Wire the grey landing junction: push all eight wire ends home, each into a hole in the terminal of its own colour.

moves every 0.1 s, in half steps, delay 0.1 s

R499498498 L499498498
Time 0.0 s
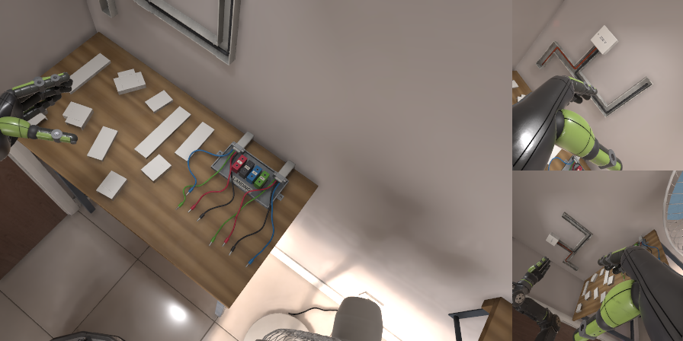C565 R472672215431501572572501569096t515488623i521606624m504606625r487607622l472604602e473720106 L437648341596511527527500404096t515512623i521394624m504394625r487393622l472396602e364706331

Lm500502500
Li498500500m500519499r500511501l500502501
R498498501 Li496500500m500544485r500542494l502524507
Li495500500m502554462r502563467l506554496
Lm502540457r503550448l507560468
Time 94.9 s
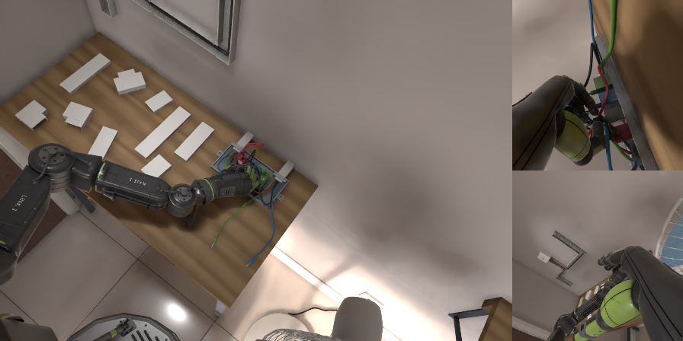C565 R507665231431501573573501569096t515488623i521606624m504606625r487607622l472604602e507712122 L519750365532538587405507532004t517466606i518439607m506456573r490460564l478461556e408714343

L499484503472504508500e501454513
L499482503469504510500l501500501
L499484503470502512500m500500501
L500486500470502512500t499498499i500501500l500500501
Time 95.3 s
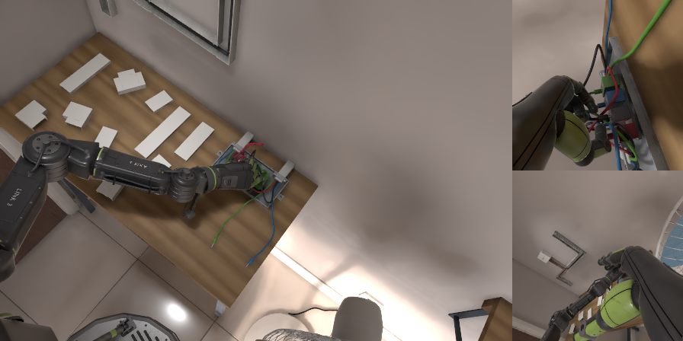C565 R507665231431501573573501569096t515488623i521606624m504606625r487607622l472604602e507712122 L519748365530558576406506532009t518471607i518436608m506457574r490460566l479461558e408705345

L501488502467502511500i500502500
L501490502467504511500
L500494500467504511500t500496500i501505500
L498496501467502511500
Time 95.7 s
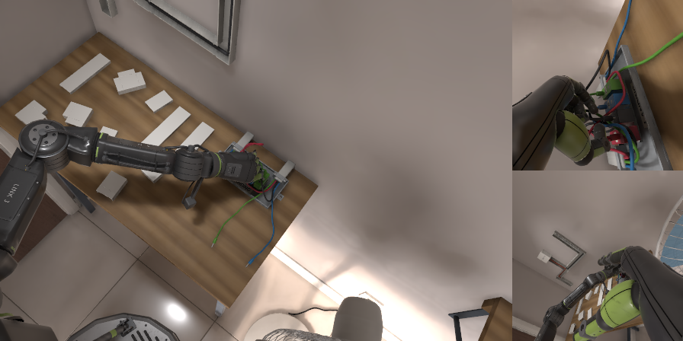C565 R507665231431501572573501569096t515488623i521606624m504606625r487607622l472604602e507712122 L520747365526576560406506533006t517469606i518438608m506457574r490460566l478460559e410695347

L498496501467502511500i501505500
L500496500467502511500t500498500i500505500
L500498500469502510500t500498500i500505500
L500498500472502508500t500498500i500505500
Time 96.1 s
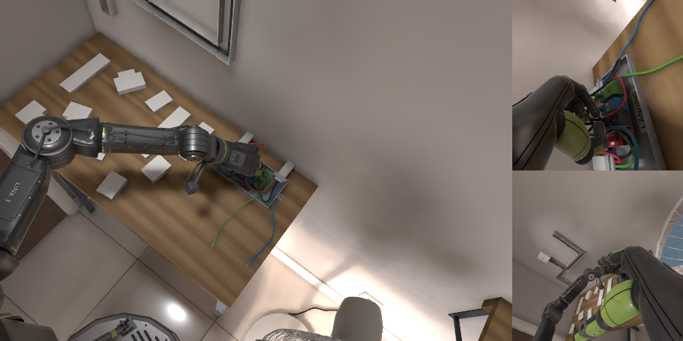C565 R507665231431501573573501569096t515488623i521606624m504606625r487607622l472604602e507712122 L520747365519590539406506533000t518465606i519444608m506457574r490460566l478460559e414691347

L498500501476502507500t500503500i501505500
L497504499486502504500i501505499
L497510499i501505499
L497516499t501494498i501505497m500500499
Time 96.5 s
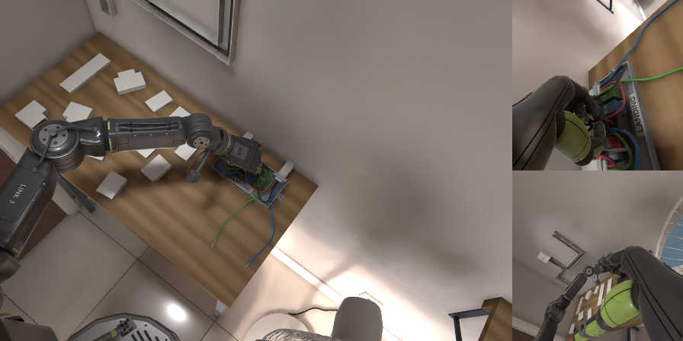C565 R507665231431501573573501569096t515488623i521606624m504606625r487607622l472604602e507713122 L520748365516595526406507533000t518466606i520450608m506457574r490460566l478460559e417692346

L497522502t502482490i503513489m500500497r500500497l501500498
L495530503t504472482i505521481e509508499
L495540503499500503500t505471479i506523478m500500497r500500497l501499497
L496548505t504471480i506523479m500500497r500500497
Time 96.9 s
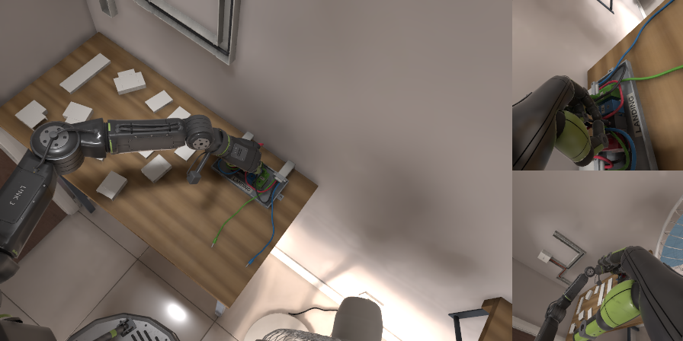C565 R507665231431501572572501569096t515488623i521606624m504606625r487607622l472604602e507712122 L520749365517595526406508533000t518464605i520451606m506456572r490460564l479460557e418693345

L494550506m500500497r500500497l500500498
L493546507m500500497r500500497l500500498
Lm500500497r500500497l500500498
L494546509m500500497l500499498
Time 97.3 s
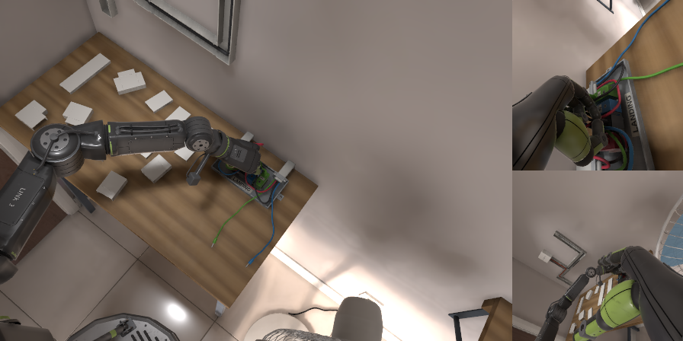C565 R506665230431501572573501569096t515488623i521606624m504606625r487607622l472604602e507712122 L520750365517595526406508533000t518463604i520450606m507456568r490460560l479460554e418694345

Lm500500497r500499497l500499498
Lm500500497l500499498
L493544507m500500497l500499498
Lr500499499
Lm500499498
Lt504474482i506525481
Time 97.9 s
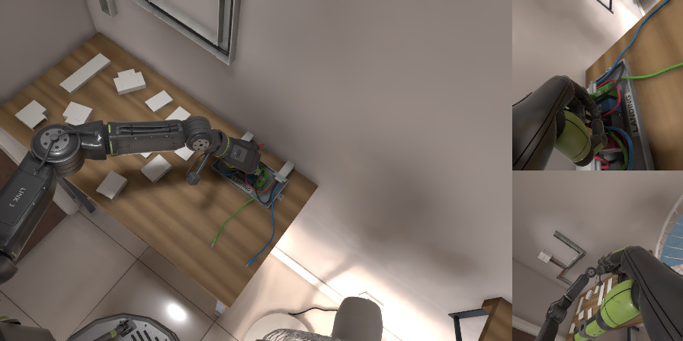C565 R506665230431501573573501569096t515488623i521606624m504606625r487607622l472604602e507712122 L520750365517595526406508533000t518462604i520449605m507455563r490459556l478458551e418694345

L494536506t503480488i504517488m500500502r500500501l500501501
L494528506t501494498i501502498m500502508r500501506l501501503
L495518503t500505502i498489502m500501510r500501505l501502507
L496506500t500507503i498487503l500501504
L494486494t500509504i498487503m499500507r500500502
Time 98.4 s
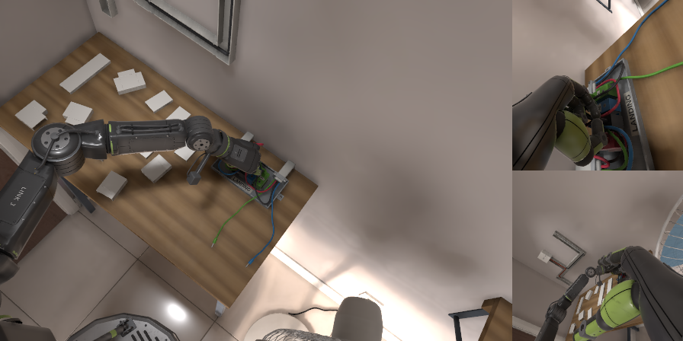C565 R507665231431501573573501569096t515488623i521606624m504606625r487607622l472604602e507712122 L520751365516595526406507533000t518462603i520447605m507457570r490460561l479460555e418694345

L492468484498500501500t500508504i498491502m499500505r500500502l500500502
L498456452491508505500t500503501
L504458418485516509500t500499500i499498501m500500499r500500502e511476498
L508476401478520514500t500498499i500503500r500500502e526482493
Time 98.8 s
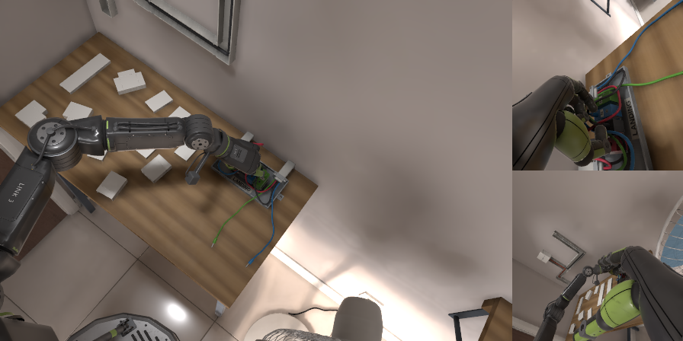C565 R507665232431501572572501569096t515488623i521606624m504606625r487607622l472604602e507712122 L519745360514596523406506535011t518471607i517433608m506456576r490460563l478460558e417691346

L510492398475522517500i501504499r500500502l500501501e539496488
L511504399477524519500m500500499
L509516403478522521500
L508522401479522520500i500501500l501500500
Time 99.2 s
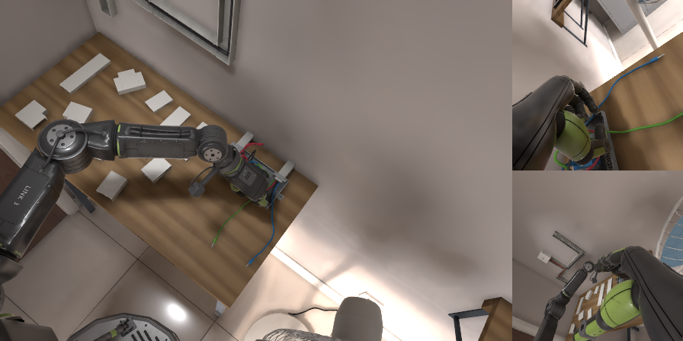C565 R507665231431501573573501569096t515488623i521606624m504606625r487607622l472604602e508712122 L521743338504600505413501549008t518469606i518436608m506457575r490460565l478461559e424689344

L508526401480520517500
L507538404482518516500
L505546412486516516500e547526469
L503540437490510511500e536520475
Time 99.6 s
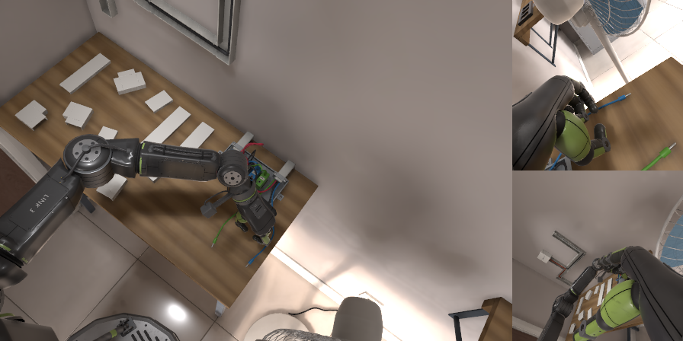C565 R507665231431501572573501569096t515488623i521606624m504606625r487607622l472604602e507713122 L522750315490599490422498562008t518469606i518436608m506457574r490460566l479461559e435695338

L502528461494506506500
L498516482
hold
hold
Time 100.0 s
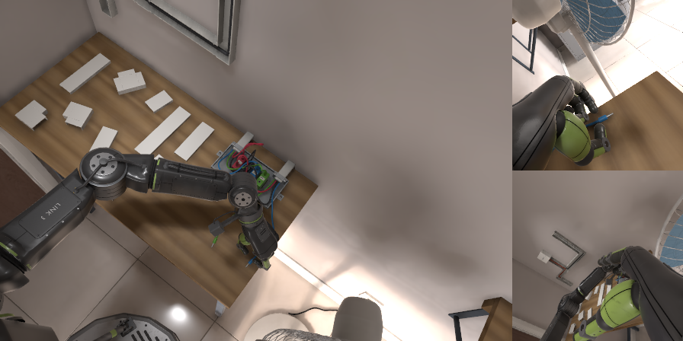C565 R507665231431501572573501569096t515488623i521606624m504606625r487607622l472604602e507712122 L523757305483598486425497567008t518469606i518436608m506457574r490460566l479461559e441698334

hold
L502508496
L507518493499500498500
L507520493
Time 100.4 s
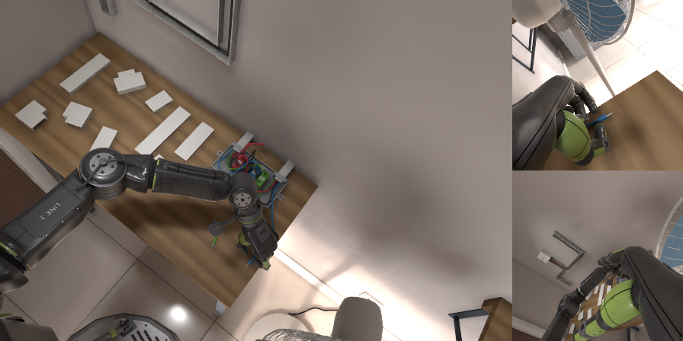C565 R507665231431501572572501569096t515488623i521606624m504606625r487607622l472604602e507712122 L523758305483598486425497566008t518469606i518436608m506457574r490460566l479461559e441699334

L505518497501498497500
L499516498
L497514499
L498506501499500498500
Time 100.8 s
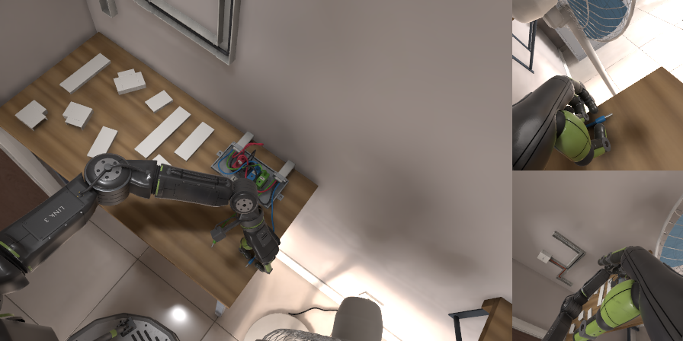C565 R507665231431501573573501569096t515488623i521606624m504606625r487607622l472604602e507713122 L525762304485598486425498566008t518469606i518436608m506457574r490460566l479461559e442702332

hold
hold
Lt499496500i500505500
hold
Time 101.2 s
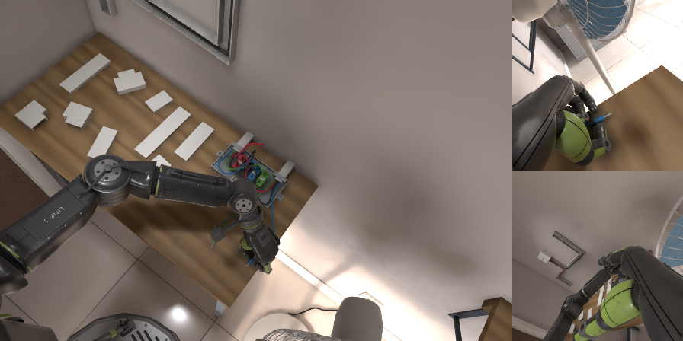C565 R507665231431501572573501569096t515488623i521606624m504606625r487607622l472604602e507712122 L525763304485598485425499566007t518469606i518437607m506457574r490460566l479461559e442702332

hold
Lt500498500i500505500
hold
Lt500498500i500504500
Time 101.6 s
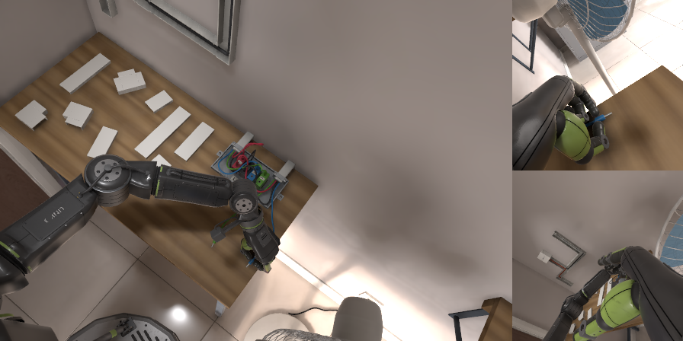C565 R507665231431501573573501569096t515488623i521606624m504606625r487607622l472604602e507712122 L525763304485598485425499566000t517465606i518443607m506457574r490460566l479461559e442702332

Lt500497500i500504500
Lt500500499i500502499
Lt501495497i501506496m500500498r500500498l500500498
Lt501490494i502510493m500500497r500500497
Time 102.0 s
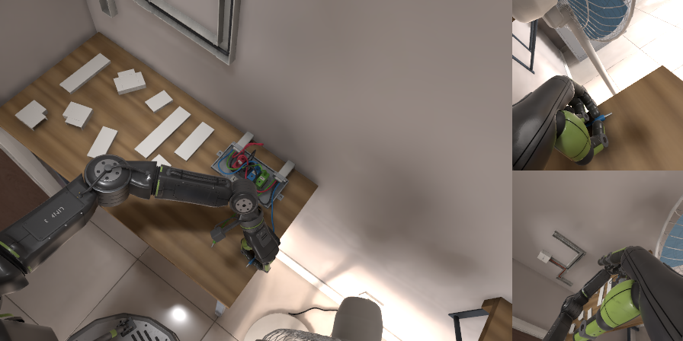C565 R507665231431501573573501569096t515488623i521606624m504606625r487607622l472604602e507712122 L525763304486598485425499566000t517464606i519445607m506457574r490460566l479461559e442702332

L496502500t501488494i502511494m500500497l501500497
Lt502488494i502512494m500500497r500500497
Lm500500497r500500497l501500498
Lt502487494i501512493m500500497l500500498
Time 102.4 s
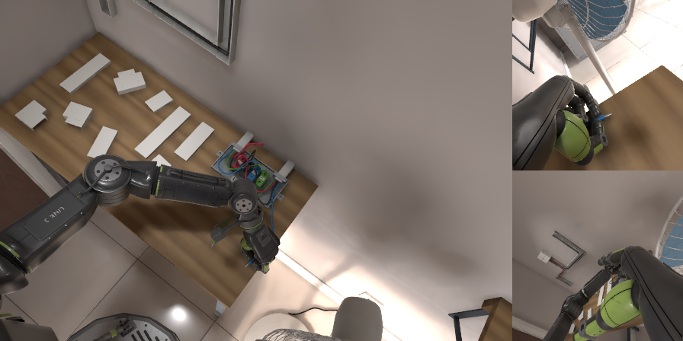C565 R507665231431501572573501569096t515488623i521606624m504606625r487607622l472604602e507712122 L525763304485598485425499566000t517463605i520446607m506457570r491460562l480461556e442702332

Lm500500497r500500497l500500498
hold
Li502513492m500500497r499499497l500499498
L496498500t503479487i504520486
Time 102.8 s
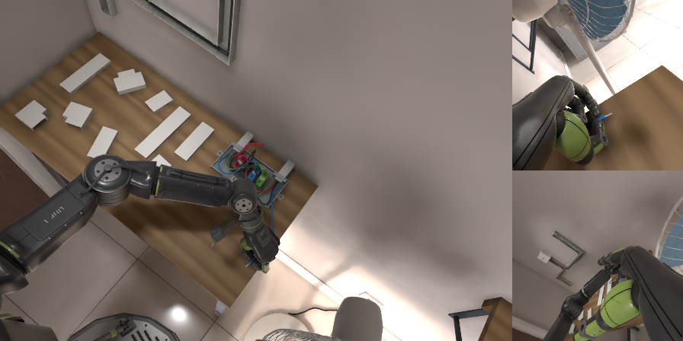C565 R507665231431501572573501569096t515488623i521606624m504606625r487607622l472604602e507712122 L525763304486598485425499566000t518463605i520446607m506457566r491460559l479461554e442702332

L496490500t504473480i505525479m500499498
L495480508505498497500i506526477m500499498r500499499l500499499
L496470517511496491500t504476483i506523481r500499499
L495464526517494485500t503479487i504521485m500499497r500499498l500499498e472466524
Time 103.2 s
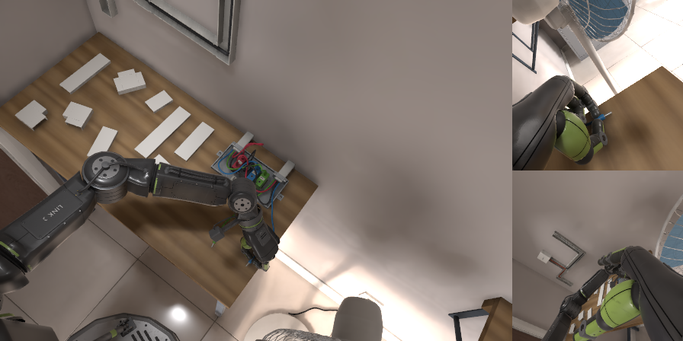C565 R507665231431501573573501569096t515488623i521606624m504606625r487607622l472604602e507712122 L525760305487598488424498565000t517462606i519446608m506456564r490459557l478459552e441701333

L493460535522492479500t503483490i504517488r500499498e464458529
L495462541526490477500t502486492i503515490
L494470544526488477500r500498499l500499500
L493474546526488477500
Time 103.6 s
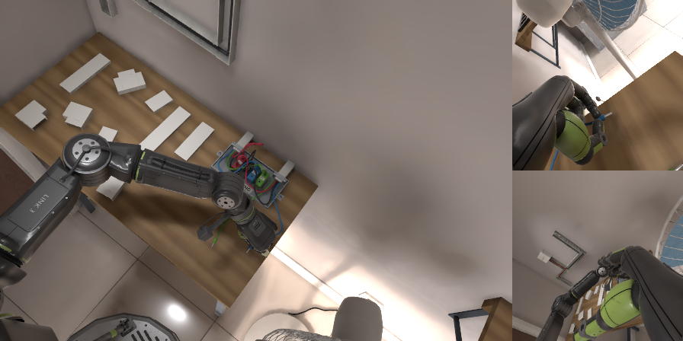C565 R507665231431501572572501569096t515488623i521606624m504606625r487607622l472604602e507713122 L525753313502600505420499560000t517462606i519446609m506455561r490458555l478458550e433693339

L493478549527490479500m500500501r499499500
L493482549526490482500
L494482551528490480500
L493482554528490480500
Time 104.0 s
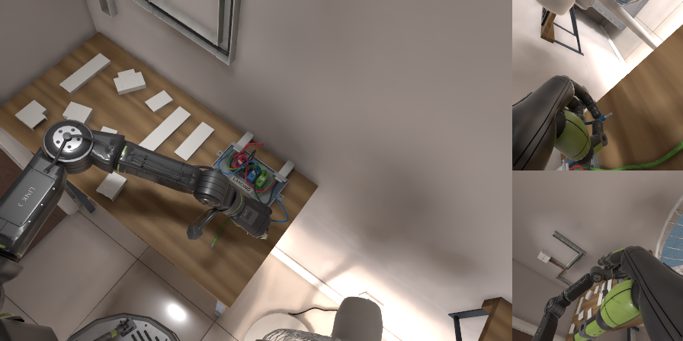C565 R507665231431501572572501569096t515488623i521606624m504606625r487607622l472604602e507713122 L524749325517595525415501553000t517463606i519446609m506455562r489456555l478457550e425688343

L493482554528490480500
L492482556528490480500
L492482559531490481500
L492486559531488481500
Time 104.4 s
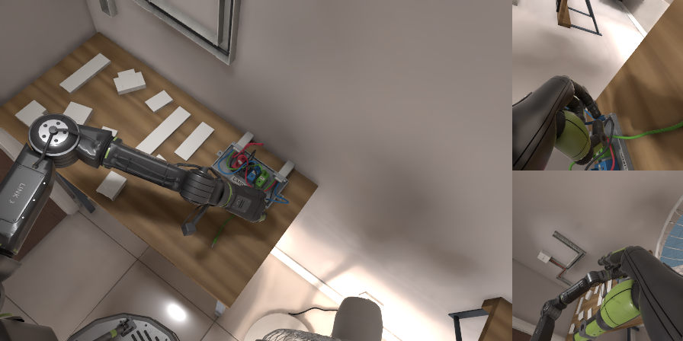C565 R507665231431501572573501569096t515488623i521606624m504606625r487607622l472604602e507713122 L524745338527584546412503547000t517463606i519446609m506455562r489457555l478457550e419686345

L492490556529488482500
L491496555530490484500
L492502552532490483500e482534502
L493506549533488485500e490534499
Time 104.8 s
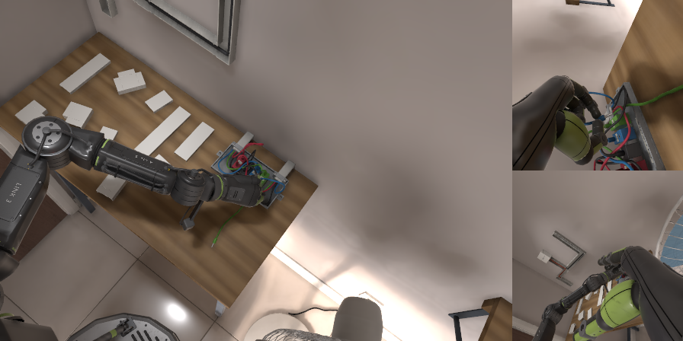C565 R507665231431501572573501569096t515488623i521606624m504606625r487607622l472604602e507713122 L522743352533565568408505540000t517463606i519446609m506455562r489457555l478457550e412693347

L497508542533490485500e495542496
L502508534531490486500m500500501r500500501l501501500
L508508528531490486500t502483490i503516488
L512504519528490488500t502485491i503515490
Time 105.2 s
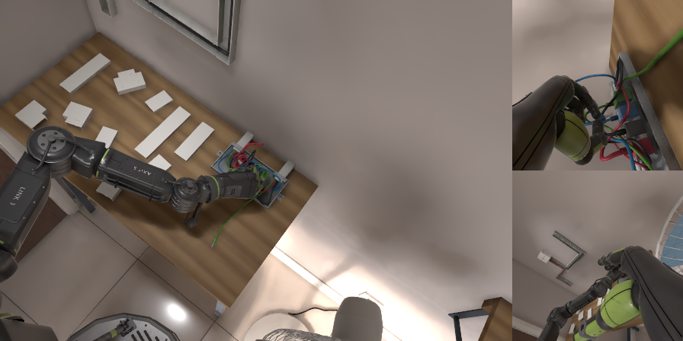C565 R507665231431501573573501569096t515488623i521606624m504606625r487607622l472604602e507713122 L523744360533547582406506535000t517463606i519446609m506455562r490457556l478458551e412700346

L508502514521492492500t503482489i504518487
L506498506511496495500i504517488m500500499r500500499
Lt502485492i503515490
L497498499502500499500
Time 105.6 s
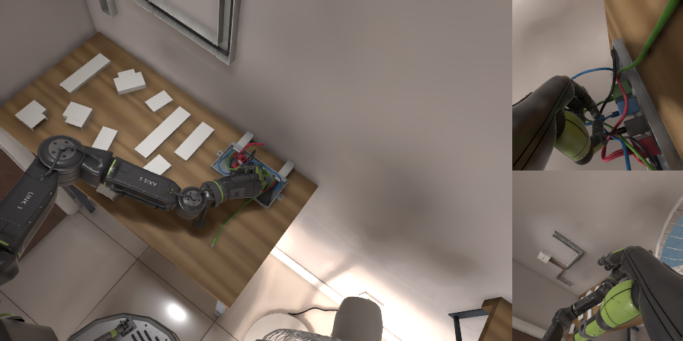C565 R507665231431501573573501569096t515488623i521606624m504606625r487607622l472604602e507712122 L525745363532535588405507531000t517462606i519446609m506455562r490457556l478458550e415706344

Lt502485491
hold
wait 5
L500502500
L500506500
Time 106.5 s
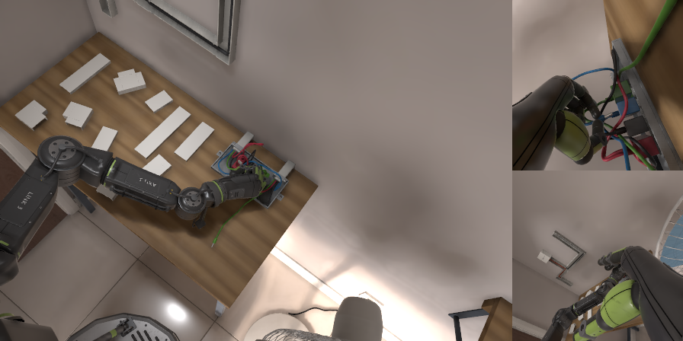C565 R507665231431501572573501569096t515488623i521606624m504606625r487607622l472604602e507713122 L525745363532534589405507531000t517462606i519446609m506455562r490457555l478458550e415706344

L499510498
L499510498
L497510499
L497508499
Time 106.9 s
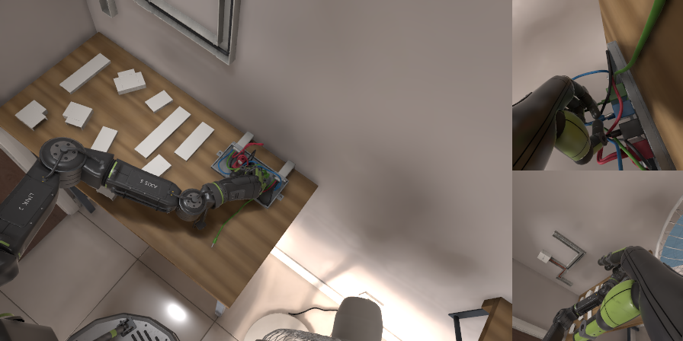C565 R507665231431501572573501569096t515488623i521606624m504606625r487607622l472604602e507713122 L525747362532534589405507531000t517462606i519446609m506455562r490457555l478458550e415708343

L498508501
L499510498t503483490i504517488m500500501
L498510497t503481488i504519486
L497510495t504478485i505521483
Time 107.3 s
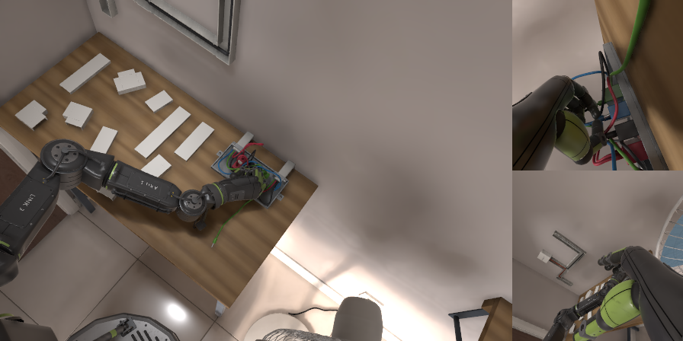C565 R507665231431501572572501569096t515488623i521606624m504606625r487607622l472604602e507712122 L525748362532534589405507531000t516462606i519446609m506455562r490457555l478458550e416709343

L496512493t505476482i506523480
L495514491t506474480i507525478
L495516491t507472477i507527475
L495518491
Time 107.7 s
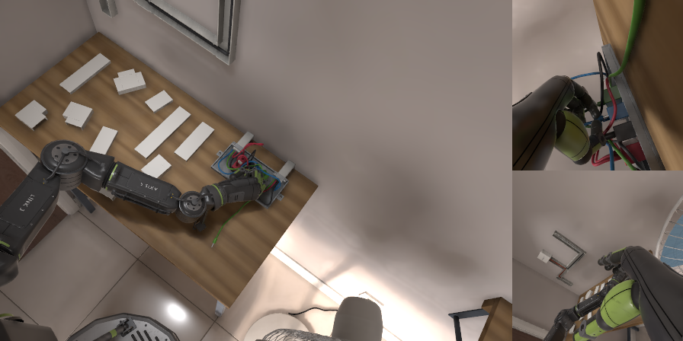C565 R507665231431501572573501569096t515488623i521606624m504606625r487607622l472604602e507712122 L525749362532533589405507531000t515462606i519446609m506455563r490457555l478458550e416709343

L498518492t507472477
L498520492i507528474
L496520493
L496520493
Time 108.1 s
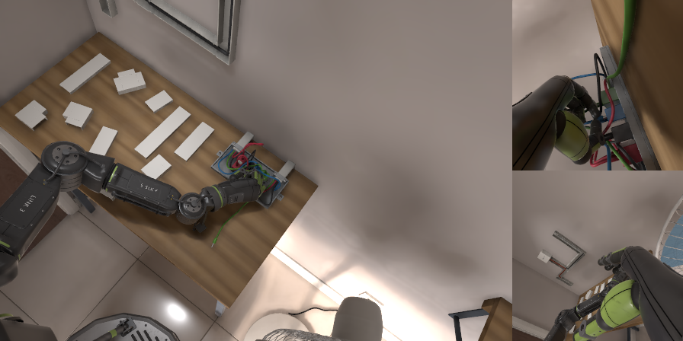C565 R507665231431501572573501569096t515488623i521606624m504606625r487607622l472604602e507712122 L525749362532533589405508531000t514461606i519446609m506455563r490457555l478458550e416710343

hold
hold
L497514495r500500501
L496510498t507479484i505522482m500500502r500501502l500501501
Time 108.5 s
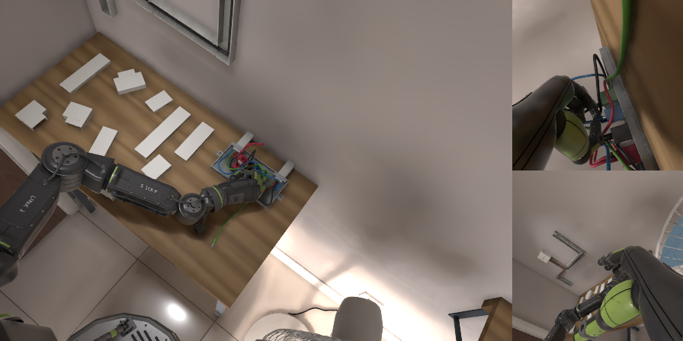C565 R507665231431501573573501569096t515488623i521606624m504606625r487607622l472604602e507712122 L525749361532533589405508531000t514461606i519446609m506455563r490457555l478458550e416710343

L497506499t505494496i502506494m500501505r500502506l501502505
L497502499497502502500t504505499i500494498m500503508r500501506l501503506
L497500499493502504500t504507500i499492499m500501508r500501504l501501507
L498496501487502506500t503507501i498492500m500500506r500500502
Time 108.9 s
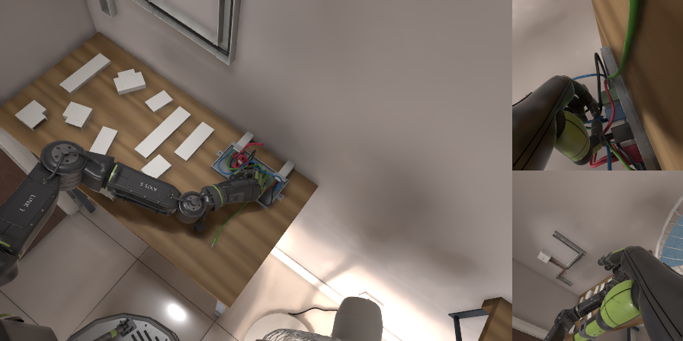C565 R507665231431501573573501569096t515488623i521606624m504606625r487607622l472604602e507713122 L525750361532535588405507532000t517463605i519443607m506457569r490459562l479461556e415710343

L499488503476502507500t501504501i498493501r500500502
L500484500470502509500t499501501r500500502
L500484500470504512500t499500500i499497501m500500501r500500502l500500501e504452510
L499486503470504512500i499499501r500501502e505448509
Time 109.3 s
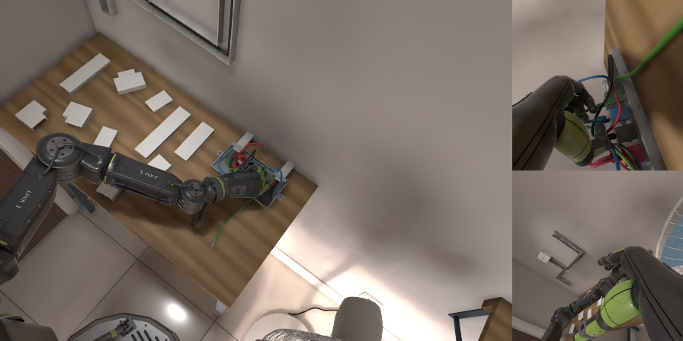C565 R507665231431501573573501569096t515488623i521606624m504606625r487607622l472604602e507712122 L525748361531552580406507532007t518468607i518436607m506457574r490459564l479461559e415704344

L498486504467502511500i500502500r500501503
L498490504467502511500
L499492503467504511500i501503500
L500496500467504511500t500496500i501505500
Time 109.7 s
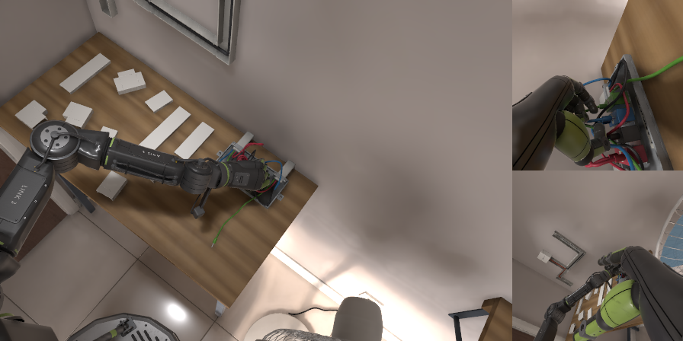C565 R507665231431501573573501569096t515488623i521606624m504606625r487607622l472604602e507713122 L525747362527572564406506533006t518468606i518437608m506457574r490460567l479461560e416693346

L498496501467502511500i501505500r500500499
L498496501467502511500i500505500
L498498501467502511500t500498500i500505500
L500498500467502511500i500505500
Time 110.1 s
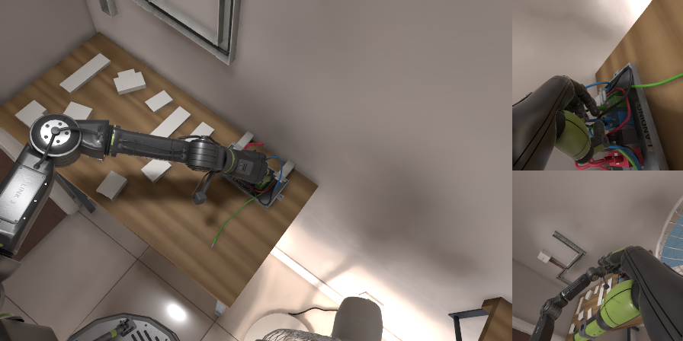C565 R507665231431501573573501569096t515488623i521606624m504606625r487607622l472604602e507713122 L525747362521587545406506533000t518464606i518443608m506457574r490460566l479461560e419685345

L499500498470504509500t500498500i501505500
L499502498476504507500t500503500i501505499
L497506499486502504500i501505499
L497510499i501505498e506504499
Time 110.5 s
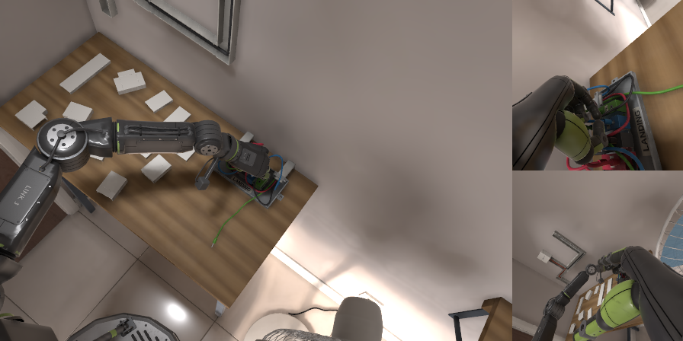C565 R507665231431501573573501569096t515488623i521606624m504606625r487607622l472604602e507713122 L525747361517595526406507533000t518464606i519448608m506457574r490460566l479461560e422688344

L497520499t501494498i501505497m500499500l500500499e503502498
L498528501t502481490i503514489m500499498r500499498l500500498
L495536503t504472481i505521481m500500497r500500497l501500497
L495544503t505471478i506523478m500500497r500500497
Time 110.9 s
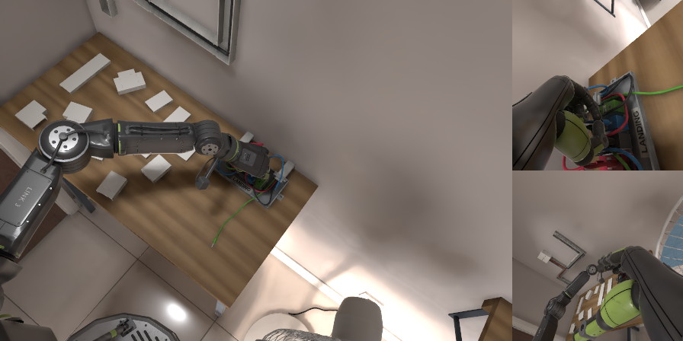C565 R507665231431501572573501569096t515488623i521606624m504606625r487607622l472604602e508712122 L525748362518595526406509533000t518464605i520451606m506456571r490459565l478461558e423689344

L495552503t505471479i506523479m500500497r500500497l501499497
L493558504m500500497r500500497
Lt504473481i506524481m500500497r500500497l500500498
L494554506m500500497r500500497l500500498
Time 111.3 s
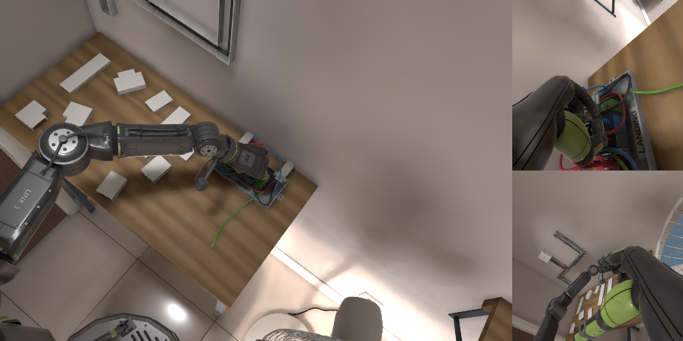C565 R506665230431501572573501569096t515488623i521606624m504606625r487607622l472604602e508713122 L525750362519595526406509533000t518462604i520449605m507457566r490460561l479460555e423691344

L494546506m500499498l500500498
Lr500499497l500499498
Lm500498499l500499498
hold
Lr500499499l500499499
hold
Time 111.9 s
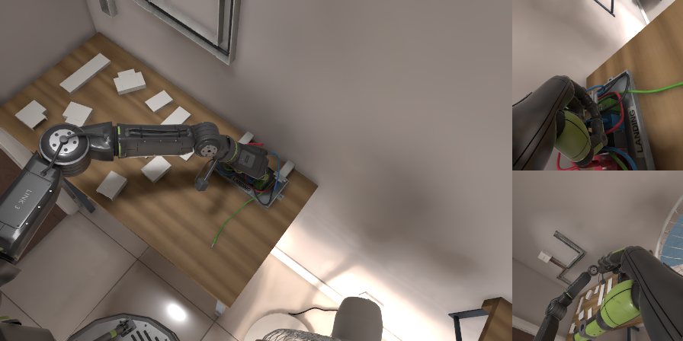C565 R506665230431501573573501569096t515488623i521606624m504606625r487607622l472604602e508712122 L525750362518595526406509533000t518462604i520449605m507455562r490458557l478458551e423691344

Lt504474482
L494538506t503480488i504517488m500501503r500500501l500501501
L496530505t501494498i501502499r500501504l501502505
L497520502t500505502i498489502m499501510r500502508
L497508502t500508503i498487503m499500507l501501506
L495490496t500509504i497487503m499500509r499500505
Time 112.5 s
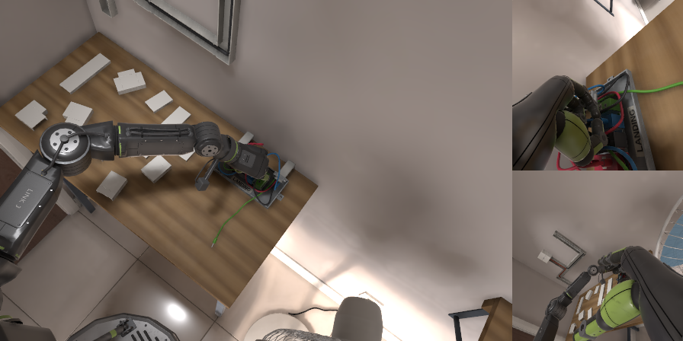C565 R507665231431501573573501569096t515488623i521606624m504606625r487607622l472604602e508712122 L525750362517595526406508533000t518462603i520447605m507456566r491460561l479460555e423691344

L492474486499500503500t499509503i498491502r499500504l500500502
L479462466493502507500t499505502i499498501m500499506r500500504l500500501
L464460442485502509500t499500500i500502500m500499505e472464508
L454472429478504514500t500497499m500500501r500499500e469468507
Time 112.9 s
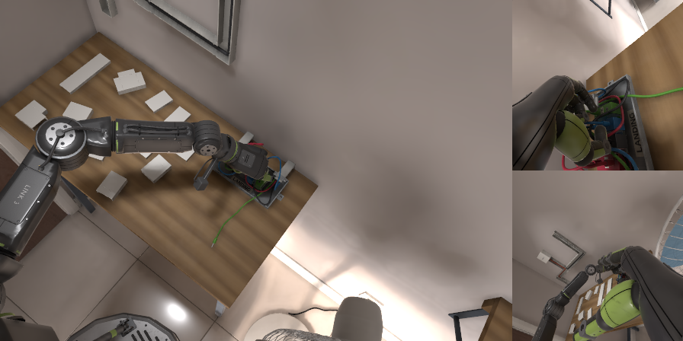C565 R507665232431501572573501569096t515488623i521606624m504606625r487607622l472604602e508712122 L523746358514596523406506534012t517472607i517433608m506456575r490460567l479461559e421687345

L451490424474504516500i500503499m500500498r500500499
L452506426473504517500r500500498
L454514425473504517500i500501500
L455522427473506517500
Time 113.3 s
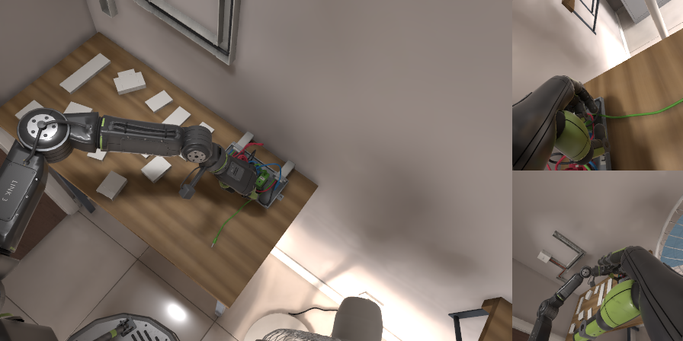C565 R507665231431501572572501569096t515488623i521606624m504606625r487607622l472604602e507713122 L513743342504600505406502535008t517469606i518436608m506456575r490460567l479461559e415683347

L456528428474506516500
L458538432481504514500e493514504
L462546439484502512500e494512501
L473540456488502507500
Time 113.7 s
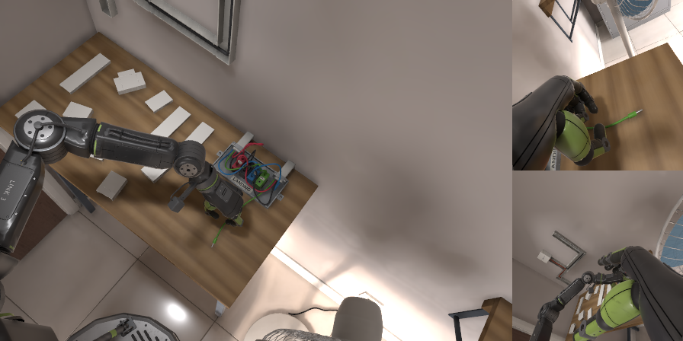C565 R507665231431501572572501569096t515488623i521606624m504606625r487607622l472604602e507712122 L503750325492599487408497538008t517469606i518436608m506456574r490460566l479461559e412686347

L480528472493500504500
L490514487497500502500
hold
hold
